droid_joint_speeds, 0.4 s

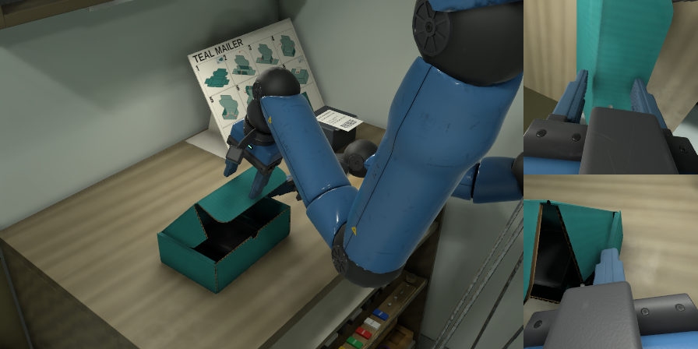R joints -11 -7 93 14 -29 -16, 561 -95 91, 81 28 -52, 32 -95 0, 0. L joints -27 13 105 -9 -98 -67, 529 29 190, 36 -1 -93, -93 0 -36, 57. Torso joints 744. Base. Camera -90 706 774, 55 -65 -53, -77 -64 -1

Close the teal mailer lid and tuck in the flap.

[0.00, 0.00, 0.00, 0.00, 0.00, 0.00, 1.00, 0.02, -0.01, -0.26, -0.01, 0.27, 0.08, 0.39, 0.000, 0.000, 0.000, 0.000]
